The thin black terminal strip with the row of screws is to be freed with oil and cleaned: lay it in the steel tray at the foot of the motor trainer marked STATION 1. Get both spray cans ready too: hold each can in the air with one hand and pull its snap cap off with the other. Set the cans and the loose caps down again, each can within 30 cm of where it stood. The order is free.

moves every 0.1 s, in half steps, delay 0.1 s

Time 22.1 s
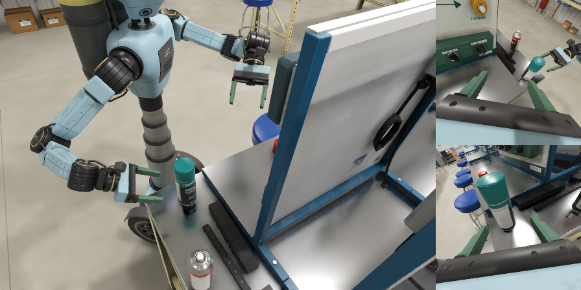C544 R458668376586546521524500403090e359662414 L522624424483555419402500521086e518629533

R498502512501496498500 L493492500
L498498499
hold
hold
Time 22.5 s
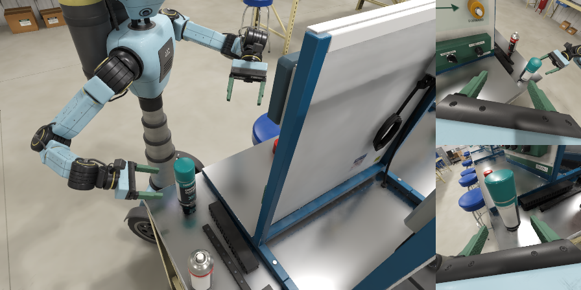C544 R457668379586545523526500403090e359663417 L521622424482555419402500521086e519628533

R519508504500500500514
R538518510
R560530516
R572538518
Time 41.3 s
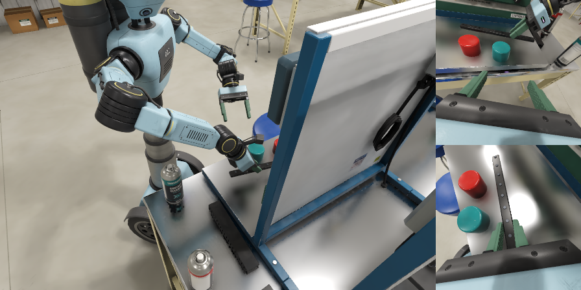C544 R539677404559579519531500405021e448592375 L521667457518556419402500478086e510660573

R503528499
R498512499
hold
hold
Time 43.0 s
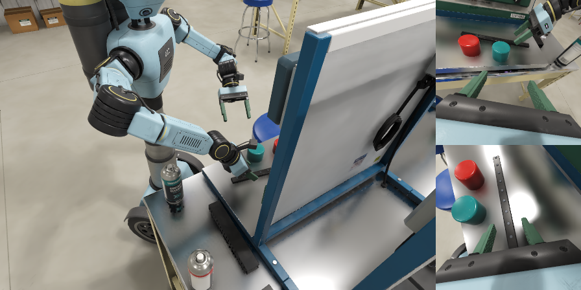C544 R533677400559578520532500405055e440593372 L521667457518556419402500478086e510660573

R439444458
R443446454e395554482
R450456458e410570488
R457466466
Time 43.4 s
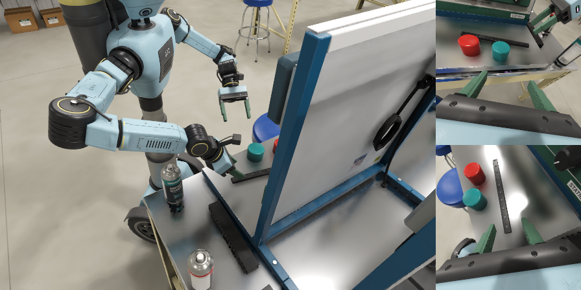C544 R519664392559578520532500405055e417600367 L521667457518556419402500478086e510660573

R465478480
R473488491
R484496496
hold
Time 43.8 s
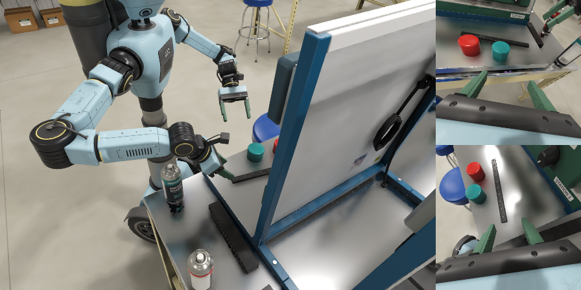C544 R511659387559578520532500405055e404615366 L521667457518556419402500478086e510661573

hold
hold
hold
hold
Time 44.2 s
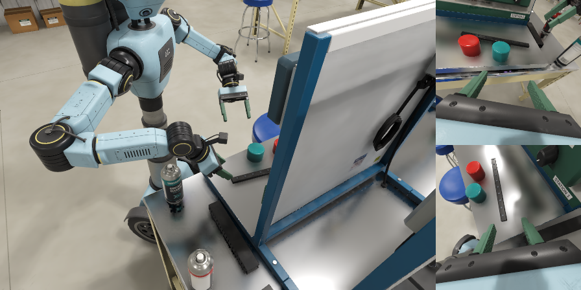C544 R510659387559578520532500405055e404617367 L521667457518556419402500478086e510661573

hold
hold
hold
hold
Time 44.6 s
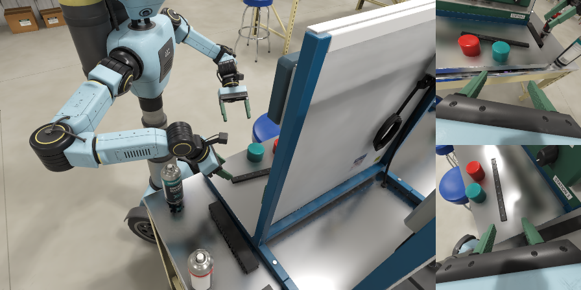C544 R510659387559578520532500405055e404617367 L521667457518556419402500478086e510661573

hold
hold
hold
hold
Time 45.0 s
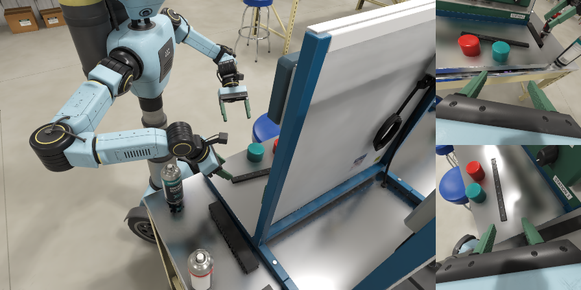C544 R510659387559578520532500405055e404617367 L521667457518556419402500478086e510661573

done
